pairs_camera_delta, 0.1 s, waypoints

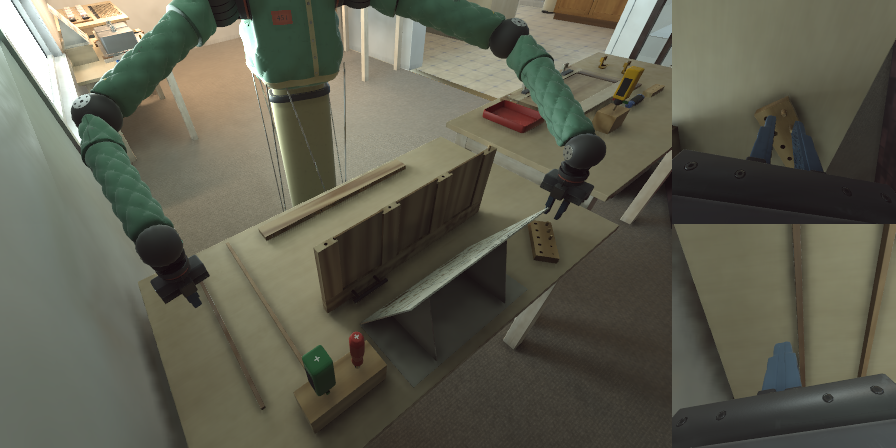R -353 195 843, 7 72 69, 74 -50 45, 0. L 644 -34 993, 7 72 69, 59 53 -61, 22. Base. Camera 782, -7 -72 -69

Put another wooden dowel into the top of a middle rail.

R: position x=-1 y=+1 z=+0 rotation rx=+0.0 ry=+0.1 rz=-0.1 | L: position x=+1 y=+1 z=+0 rotation rx=-0.4 ry=-0.3 rz=+0.2 | base forward=+0 left=+0 turn_left=+0.0
